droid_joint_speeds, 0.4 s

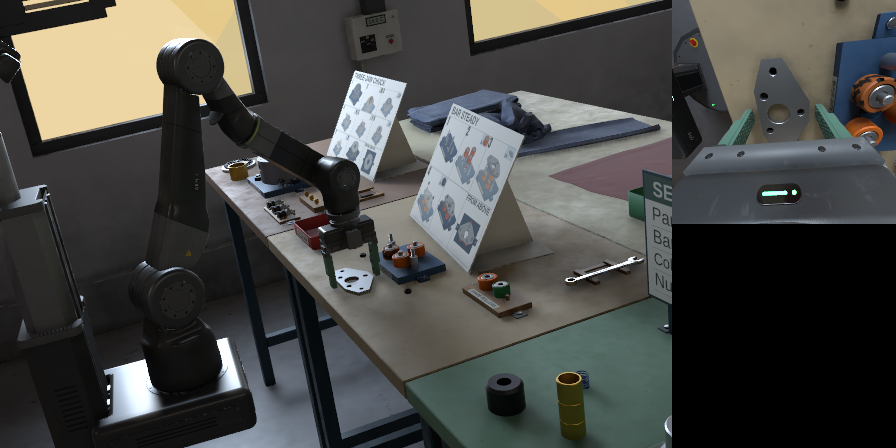R joints -20 27 105 0 48 -76, 447 71 15, 0 0 -100, 100 9 0, 88. Torso joints 411. Base. Camera 116 -1507 697, 18 93 -33, 95 -25 -17

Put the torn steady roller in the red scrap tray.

[0.00, -0.14, -0.08, 0.00, 0.22, 0.02, 0.20, 0.000, 0.000, 0.000, 0.000]
